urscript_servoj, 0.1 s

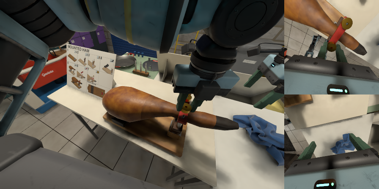R joints 116 48 -66 90 -89 115 -37, 531 -314 235, 0 0 -100, 98 -18 0, 110. L joints 147 4 -95 94 121 -85 96, 386 -61 257, 0 0 -100, 15 -99 0, 28. Torso joints 418. Base. Head 14 45. Camera 187 20 478, 69 17 -70, 25 -97 0
servoj([2.0293, 0.8334, -1.1568, 1.5681, -1.5604, 1.9988, -0.6509]) # right
rq_move(1) # right
servoj([2.5639, 0.0682, -1.6589, 1.6419, 2.1118, -1.4921, 1.6767]) # left
rq_move(190) # left
set_torso([0.418])
set_base([0.000, 0.000, 0.0000])
set_head([0.2479, 0.7789])

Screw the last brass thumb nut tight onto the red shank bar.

servoj([2.0290, 0.8326, -1.1573, 1.5672, -1.5610, 1.9985, -0.6510]) # right
servoj([2.5638, 0.0654, -1.6559, 1.6710, 2.1085, -1.4824, 1.7041]) # left
rq_move(208) # left
set_base([0.000, 0.000, -0.0002])
